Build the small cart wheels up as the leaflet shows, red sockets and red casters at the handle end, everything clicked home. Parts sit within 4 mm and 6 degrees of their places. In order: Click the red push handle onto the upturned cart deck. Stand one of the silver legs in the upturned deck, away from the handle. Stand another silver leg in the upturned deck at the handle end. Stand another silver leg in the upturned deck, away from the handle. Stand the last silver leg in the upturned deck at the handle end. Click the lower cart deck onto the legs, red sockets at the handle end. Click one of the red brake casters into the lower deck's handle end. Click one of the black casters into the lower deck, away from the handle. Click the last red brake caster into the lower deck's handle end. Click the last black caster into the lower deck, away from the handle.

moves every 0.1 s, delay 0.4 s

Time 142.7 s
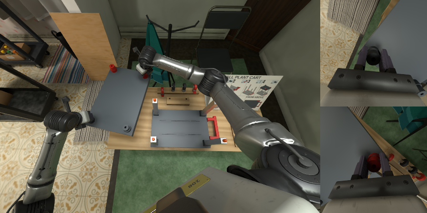C569 R473642367476594523570500572032e559606324 L400642294490594532596501528032e387621204 E471569

R533466481500505500500 L520465496501505500500e486469507
R538477471500505500500 L526477487500506499500e487476498
R540487464500505500500 L527486480500506499500e492488494
R539496460500505500500 L528495476500506499500
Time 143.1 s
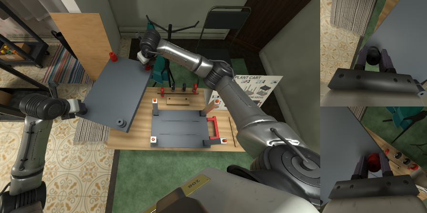C569 R480623366478594525575500566032e566600327 L402623300493594533598500520032e383609212 E471569

R539501459500505499500 L528501475500506499500
R534504462500504499500 L524504476500505499500
R528506466500503500500 L520505479500505499500
R520505475499502500500 L514504485500504499500
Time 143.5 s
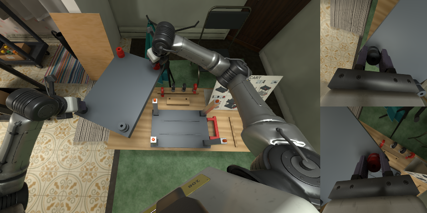C569 R496614353480594528581500559032e583600325 L412614293495594534599501512032e379603211 E471569

R513503483499501499500 L509503490
R506501492500500500500
L500499499
hold
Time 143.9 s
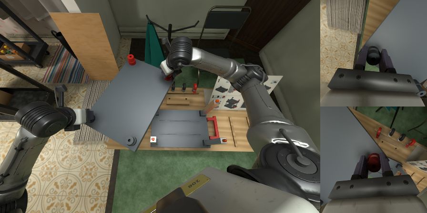C569 R510616338482594529585500553032e595601320 L422616284498594534600500505032e379605207 E471569

hold
B500500499
B502504494
B506510484
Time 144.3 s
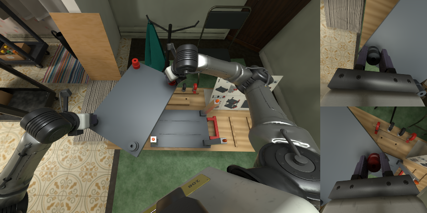C569 R512617335483594529585500552032e597601320 L424617282499594534600500503032e379606207 E471569

B511518472
R499499501500499500500 B514527460
B517534450
B519541441
L499498501 B520547434
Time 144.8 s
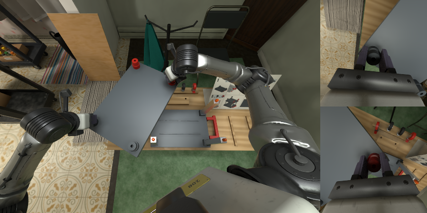C569 R512617335483594529585500552032e597601319 L424617282499594534600500504032e377606209 E471569

B520553427
B518557423
B515560421
B511561421
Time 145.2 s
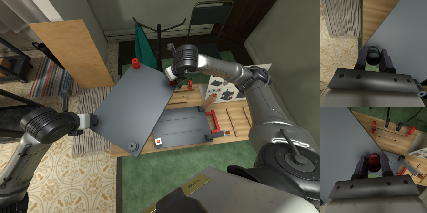C569 R512617335483594529585500552032e597601317 L424617282499594534600500503032e376606210 E471569

B507560423
B504558426
B501554431
B498548438
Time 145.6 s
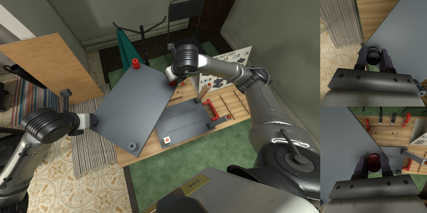C569 R512617335482594529585500552032e598601316 L424617282499594534600500503032e376606209 E471569

B496540446
B495532456
B495524466
B497516478
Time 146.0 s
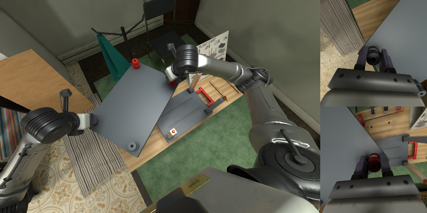C569 R512617335482594529585500552032e598601316 L424617282498594534600500503032e377606208 E471569

B499507490
R500498502
hold
hold
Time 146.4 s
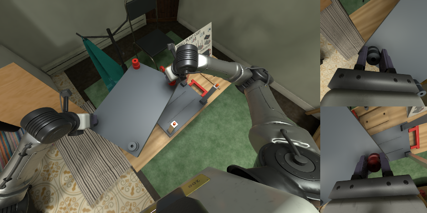C569 R512617335482594529585500552032e597601319 L424617282499594534600500503032e378606207 E471569

hold
hold
hold
R514495503501502500500 L511497508501502500500
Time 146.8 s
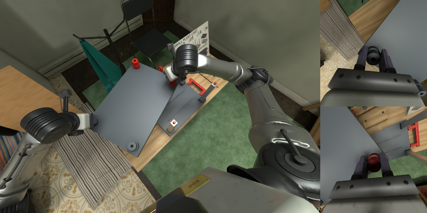C569 R512617335482594529585500552032e597601320 L424617282499594534600500504032e379606207 E471569

R528492506503503500500 L522496517503503500500
R541489510503505500500 L532495525503505500500e509494533
R546489510503506500500 L536494528503506500500e512492538
R546489511503506500500 L537493529503506500500e517496540
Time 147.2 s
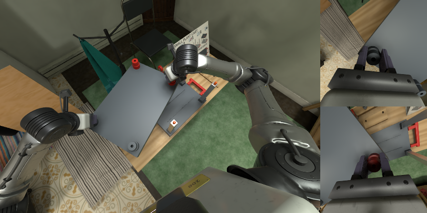C569 R513617335482594529585500552032e599601319 L424617282499594534600500503032e380606208 E471569

R548490510502506500500 L539494529503506500500
R548491510502506500500 L539493530502506500500
R548492510501506500500 L539493530501506500500
R548494510500507499500 L539493530501506500500
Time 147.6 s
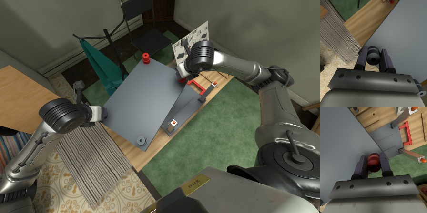C569 R530613338484593534589498546032e617593312 L438615292501593538600501496032e386605224 E471569

R548496509500507499500 L540494530500506500500
R548499509499507499500 L541497530499506500500e533497534
R547503509499507500500 L541500529499506500500e535498531
R545510508498507500500 L539507528498506500500
